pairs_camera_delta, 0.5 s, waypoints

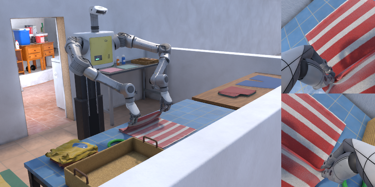R -59 192 1878, -28 79 55, 65 57 -49, 0, tips 17 42 135, 26 53 135, 7 55 136, -11 51 131. L 162 125 2091, -28 79 55, -65 -57 50, 0, tips 17 -44 134, 25 -54 136, 3 -55 135, -11 -51 131. Base. Camera 810, -3 -96 -28

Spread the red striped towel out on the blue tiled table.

R: position x=+21 y=+39 z=-10 rotation rx=+4.3 ry=-1.3 rz=+4.4 thumb thumb_x=+5 thumb_y=+39 thumb_z=-21 index index_x=-8 index_y=-22 index_z=-11 middle middle_x=-1 middle_y=-13 middle_z=-6 ring ring_x=+0 ring_y=+0 ring_z=+0 | L: position x=+23 y=+38 z=-11 rotation rx=+4.5 ry=-1.3 rz=+4.0 thumb thumb_x=+5 thumb_y=-37 thumb_z=-19 index index_x=-6 index_y=+23 index_z=-12 middle middle_x=+3 middle_y=+11 middle_z=-6 ring ring_x=+0 ring_y=-1 ring_z=+0 | base forward=+0 left=-1 turn_left=+0.0
